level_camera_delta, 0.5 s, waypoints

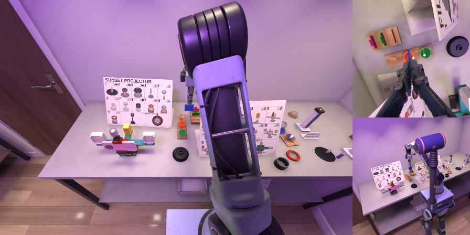R 71 468 575, 0 100 2, 1 2 -100, 2. Base. Head 0 46. Camera 694, 0 72 70, 100 0 0

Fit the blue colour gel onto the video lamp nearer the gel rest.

R359492375499500500498 B500500500
